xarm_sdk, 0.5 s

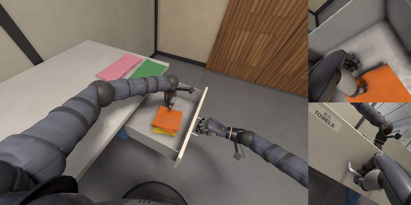R 487 -147 667, 18 62 -77, 22 73 64, 0, tips 16 40 124, 20 50 125, 6 43 123, -12 46 121, -28 59 109. L 608 14 675, -35 3 -94, -93 8 35, 44, tips 14 -17 124, 21 -76 125, 4 -77 125, -12 -77 122, -28 -79 109. Base. Head 12 50. Camera 127 16 1279, 63 13 -77, 21 -98 0
right.set_servo_cartesian([487.1, -147.0, 666.6, 140.0, -0.1, 163.2])
right.set_gripper_position(0)
right.move_thumb(16.4, 40.4, 124.2)
right.move_index(20.0, 49.7, 125.3)
right.move_middle(5.6, 42.8, 122.8)
right.move_ring(-12.3, 45.9, 121.4)
right.move_little(-27.5, 58.9, 108.7)
left.set_servo_cartesian([608.4, 14.5, 674.9, 159.4, 0.1, -95.1])
left.set_gripper_position(391)
left.move_thumb(14.4, -17.5, 124.0)
left.move_index(21.1, -76.4, 124.9)
left.move_middle(3.8, -76.9, 125.2)
left.move_ring(-12.2, -77.0, 121.8)
left.move_little(-28.0, -79.1, 109.3)
base.move(0.0, 0.0, 0.0)
head.move(12.0, 49.9)

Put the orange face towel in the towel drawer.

right.set_servo_cartesian([485.2, -146.7, 667.9, 140.1, -0.1, 163.1])
right.move_thumb(21.7, 69.4, 110.2)
right.move_index(19.3, 27.7, 113.3)
right.move_middle(4.9, 39.6, 120.8)
right.move_ring(-11.4, 41.9, 119.4)
right.move_little(-26.8, 58.6, 108.8)
left.set_servo_cartesian([622.6, 13.7, 678.0, 165.5, 0.0, -95.1])
left.set_gripper_position(507)
left.move_thumb(15.4, -10.9, 124.0)
left.move_index(21.1, -83.0, 124.9)
left.move_middle(3.8, -83.1, 125.2)
left.move_ring(-12.3, -83.2, 121.8)
left.move_little(-27.0, -85.9, 109.4)
